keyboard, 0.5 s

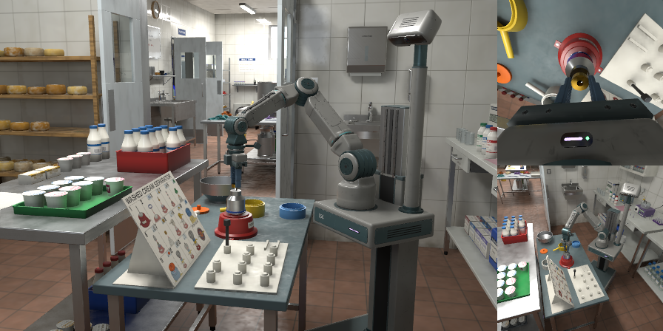R -49 408 1842, -1 100 0, 42 0 -91, 32. Base. Camera 609, 0 18 98, 100 0 0

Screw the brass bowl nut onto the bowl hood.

> f7 w1 x10
